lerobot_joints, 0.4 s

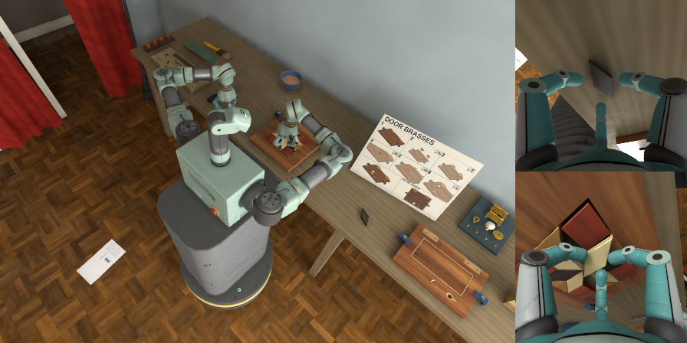R joints 86 9 -83 96 -126 109 117, 447 59 861, -4 12 -99, -41 91 12, 30, tips 0 -29 133, 17 9 132, -17 10 132. L joints 86 75 -85 113 -127 111 8, 403 416 849, 0 0 -100, 99 10 0, 58, tips 0 37 139, 32 -19 139, -32 -19 139. Torso joints 262. Base. Camera -337 -496 1995, 42 38 -83, 71 -70 4
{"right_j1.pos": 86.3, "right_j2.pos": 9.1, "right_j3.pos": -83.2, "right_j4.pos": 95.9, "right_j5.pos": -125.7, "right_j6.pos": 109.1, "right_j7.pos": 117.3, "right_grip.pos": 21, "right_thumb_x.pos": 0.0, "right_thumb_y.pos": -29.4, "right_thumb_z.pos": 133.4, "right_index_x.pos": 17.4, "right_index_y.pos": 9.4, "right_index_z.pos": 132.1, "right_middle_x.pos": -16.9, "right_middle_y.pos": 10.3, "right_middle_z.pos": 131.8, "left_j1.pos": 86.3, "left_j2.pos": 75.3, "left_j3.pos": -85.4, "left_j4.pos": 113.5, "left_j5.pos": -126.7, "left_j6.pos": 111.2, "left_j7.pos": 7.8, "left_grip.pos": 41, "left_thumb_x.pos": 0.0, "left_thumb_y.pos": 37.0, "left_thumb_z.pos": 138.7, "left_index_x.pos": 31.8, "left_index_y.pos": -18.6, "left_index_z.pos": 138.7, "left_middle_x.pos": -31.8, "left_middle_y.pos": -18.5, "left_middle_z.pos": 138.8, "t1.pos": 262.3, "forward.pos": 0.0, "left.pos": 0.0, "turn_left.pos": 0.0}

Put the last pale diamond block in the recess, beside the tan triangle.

{"right_j1.pos": 87.3, "right_j2.pos": 7.8, "right_j3.pos": -85.3, "right_j4.pos": 95.2, "right_j5.pos": -126.6, "right_j6.pos": 110.2, "right_j7.pos": 117.3, "right_grip.pos": 10, "right_thumb_x.pos": 0.0, "right_thumb_y.pos": -19.6, "right_thumb_z.pos": 128.2, "right_index_x.pos": 14.8, "right_index_y.pos": 4.0, "right_index_z.pos": 129.6, "right_middle_x.pos": -14.5, "right_middle_y.pos": 2.8, "right_middle_z.pos": 128.6, "left_j1.pos": 86.2, "left_j2.pos": 75.4, "left_j3.pos": -85.4, "left_j4.pos": 113.4, "left_j5.pos": -126.6, "left_j6.pos": 111.1, "left_j7.pos": 7.6, "left_grip.pos": 41, "left_thumb_x.pos": 0.0, "left_thumb_y.pos": 37.1, "left_thumb_z.pos": 138.7, "left_index_x.pos": 32.0, "left_index_y.pos": -18.8, "left_index_z.pos": 138.8, "left_middle_x.pos": -32.1, "left_middle_y.pos": -18.8, "left_middle_z.pos": 138.8, "t1.pos": 262.3, "forward.pos": 0.0, "left.pos": 0.0, "turn_left.pos": 0.0}
